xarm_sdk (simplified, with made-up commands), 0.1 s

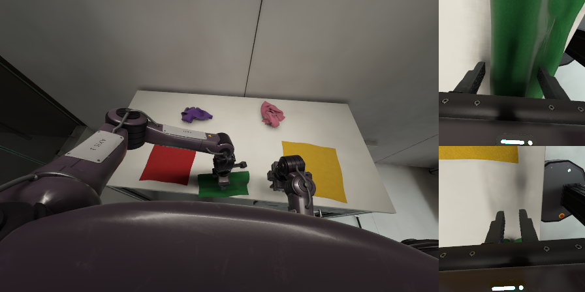R 339 -219 957, 0 0 -100, -100 0 0, 22. L 353 12 911, 0 1 -100, -99 -17 0, 81. Base. Head 5 60. Camera 121 5 1641, 50 4 -87, 9 -100 0
right.set_servo_cartesian([338.6, -218.7, 956.8, 179.9, 0.0, -90.1])
right.set_gripper_position(169)
left.set_servo_cartesian([352.5, 12.0, 910.9, 179.8, 0.5, -80.1])
left.set_gripper_position(630)
base.move(0.0, 0.0, 0.0)
head.move(5.0, 60.0)

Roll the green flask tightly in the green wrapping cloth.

right.set_servo_cartesian([339.7, -219.2, 957.2, 180.0, -0.1, -90.2])
left.set_servo_cartesian([352.3, 11.4, 908.4, 179.8, 0.4, -80.2])
head.move(5.1, 59.9)
